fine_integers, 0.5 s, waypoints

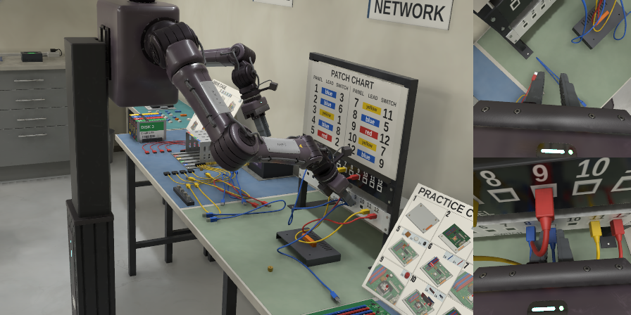R 613 -281 160, 67 1 -74, 1 -100 0, 13. L 487 45 287, 28 -32 -90, -76 -64 -1, 23. Base. Camera -368 -1571 805, 40 86 -31, 91 -41 4
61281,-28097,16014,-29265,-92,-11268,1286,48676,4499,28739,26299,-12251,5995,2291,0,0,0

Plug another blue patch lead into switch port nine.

62280,-28120,16160,-29178,-105,-11547,0,48747,4496,28715,26300,-12253,5983,2291,16,-14,4
